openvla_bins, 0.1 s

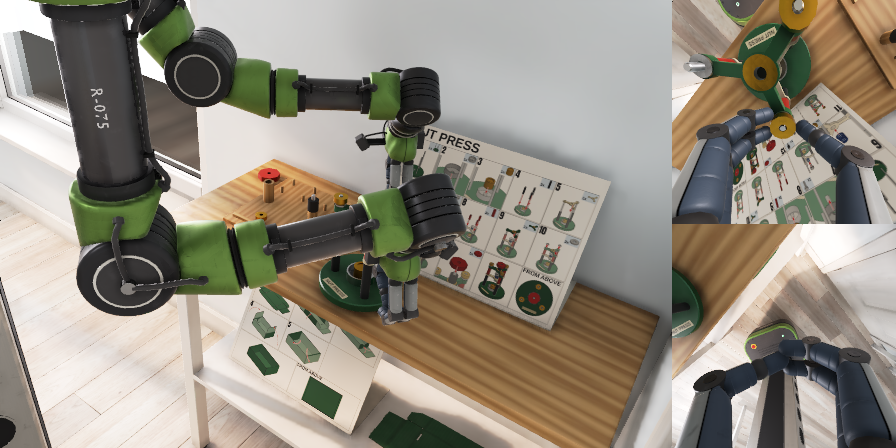R 79 133 894, -6 83 55, 26 55 -80, 0, tips 0 -4 128, 12 4 130, -12 5 130. L 110 -55 1147, -7 84 54, -10 -54 83, 24, tips 0 21 145, 12 -20 147, -12 -20 146. Base. Camera 770, 7 -84 -55

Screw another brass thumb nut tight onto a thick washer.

128 128 128 128 128 128 0 128 128 128 128 128 128 128 128 128 128 127 128 131 95 106 53 128 129 127 128 128 128 128 128 128 128 128 128
